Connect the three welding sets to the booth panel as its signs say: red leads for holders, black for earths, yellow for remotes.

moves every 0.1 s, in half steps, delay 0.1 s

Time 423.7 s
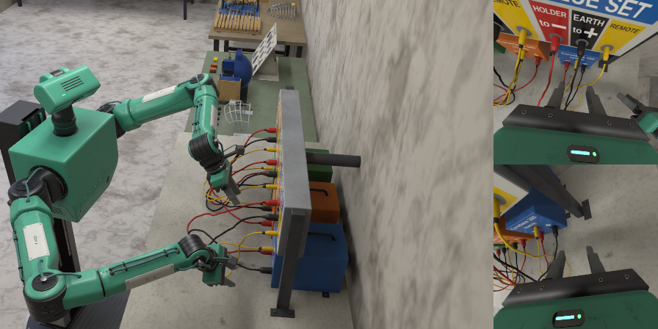C535 R503777497552580529495537407042e392737439 L501745548551586497495500400043e469696643

R461404496480502502500 L421494534501502502500e492482532
R454408495479504502500 L419494535501502502500e492482532
R439418492479504502500 L418496537501502502500e489482531
R426428490478504501500 L416494538501502502500e489482531
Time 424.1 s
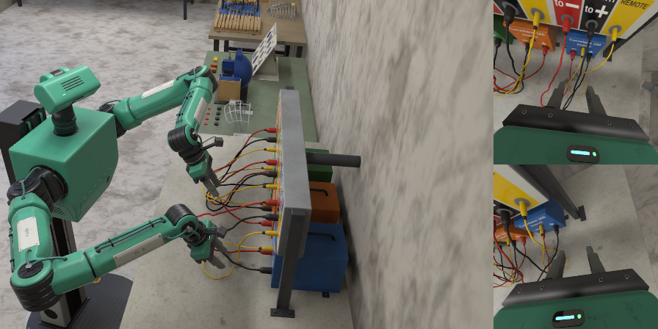C535 R495759496552584517493524403042e389728438 L486743555551586496493500400043e468693649

R415450487476504502500 L419496539501502502500e490484528
R414470483479504502500 L424496536501502502500e490484524
R423488485483502502500 L437498531e490486519
R441496488488502502500 L453500523501502502500
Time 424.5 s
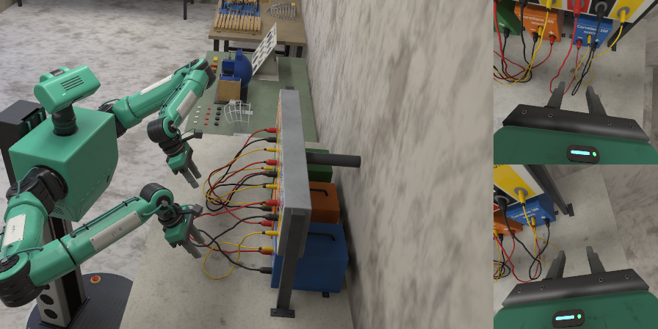C535 R478749492552586502490509401042e379722436 L470742563550586496491500400043e465689654

R467500493492502502500 L473500512
hold
hold
R499500503
